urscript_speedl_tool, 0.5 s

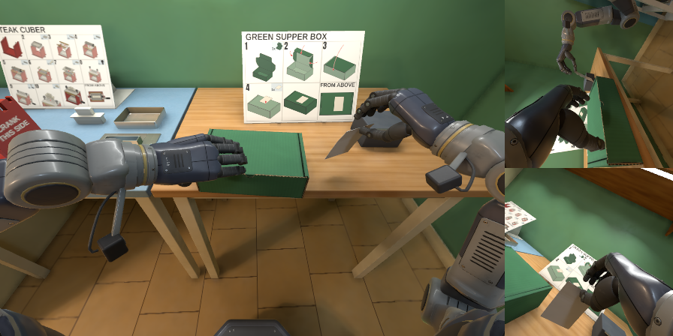R 235 225 364, -32 64 69, -27 -77 59, 17, tips 16 29 123, 21 60 124, 4 62 125, -12 58 122, -28 60 110. L -70 289 277, 20 73 65, -96 27 0, 84, tips 15 3 125, 21 -96 125, 4 -96 125, -13 -96 122, -28 -97 106. Base. Head 0 45. Camera 1271, 0 71 71, 100 0 0

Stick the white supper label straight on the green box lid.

speedl(in_tool([-0.001, -0.001, 0.000, 0.00, 0.00, 0.00]), a=5) # right
rq_move(207) # right
set_thumb([-0.002, -0.004, 0.003]) # right
set_index([0.000, 0.010, 0.002]) # right
set_middle([0.000, 0.007, 0.002]) # right
set_ring([0.000, 0.014, 0.000]) # right
set_little([0.000, 0.009, -0.002]) # right
speedl(in_tool([0.099, -0.066, 0.056, -0.09, 0.01, 0.60]), a=5) # left
rq_move(32) # left
set_thumb([0.000, 0.000, 0.000]) # left
set_index([0.000, 0.000, 0.000]) # left
set_middle([0.000, 0.000, 0.000]) # left
set_ring([0.000, 0.000, 0.000]) # left
set_little([0.000, 0.000, 0.000]) # left
set_base([0.000, 0.000, 0.000])
set_head([0.00, 0.00])
